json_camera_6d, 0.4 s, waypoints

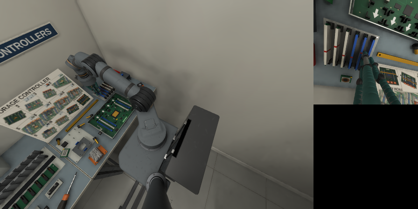R -497 -100 892, 1 51 86, 52 73 -44, 19. Base. Camera 751, 0 -51 -86
{"arm": {"position": [-0.497, -0.100, 0.892], "rotation": [0.856, -0.446, 0.261, 0.517, 0.732, -0.443], "gripper": 0.019}, "base": [0.000, 0.000, 0.000]}

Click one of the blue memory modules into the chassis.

{"arm": {"position": [-0.497, -0.101, 0.892], "rotation": [0.856, -0.446, 0.262, 0.517, 0.733, -0.443], "gripper": 0.008}, "base": [0.000, 0.000, 0.000]}
